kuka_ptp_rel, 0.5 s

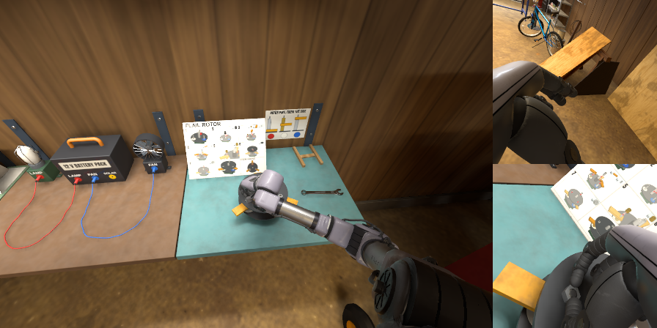R joints -4 41 101 21 -64 36, 468 -517 127, -1 1 -100, 91 -41 -1, 5, tips 15 32 108, 22 58 109, 5 44 64, -12 43 57, -28 40 52. L joints 46 6 103 -55 -106 98, 538 459 522, 71 41 -57, 50 -87 0, 96, tips 15 12 123, 26 -105 124, 5 -106 125, -16 -106 122, -40 -102 103. Torso joints 577. Base. Head -58 45. Camera 203 -69 853, 37 -60 -71, -85 -53 0

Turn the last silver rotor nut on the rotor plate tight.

R: PTP_REL {A1 18.46, A2 -18.60, A3 -16.41, A4 -33.63, A5 -32.92, A6 44.99}
R: GRIP(0.0)
R: SET_ring({ring_x -0.1, ring_y 0.3, ring_z -0.9})
L: PTP_REL {A1 -0.05, A2 -0.06, A3 0.05, A4 -0.05, A5 -0.02, A6 -0.01}
